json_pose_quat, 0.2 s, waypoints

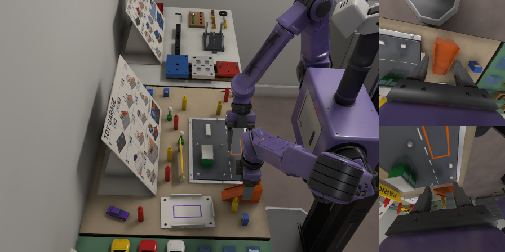R 338 -7 86, 0 51 -86, -100 -2 -1, 52. L 320 139 52, 0 0 -100, -1 100 0, 62. Base. Camera 549 908 1058, -3 -72 -69, -100 -1 6
{"right": {"position": [0.338, -0.007, 0.086], "rotation": [0.186, -0.690, 0.675, 0.185], "gripper": 0.052}, "left": {"position": [0.320, 0.139, 0.052], "rotation": [0.002, 0.005, -1.000, -0.002], "gripper": 0.062}, "base": [0.000, 0.000, 0.000]}

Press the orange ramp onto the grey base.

{"right": {"rotation": [0.181, -0.692, 0.674, 0.185]}, "left": {"position": [0.320, 0.139, 0.040], "rotation": [0.000, 0.000, -1.000, 0.000]}}
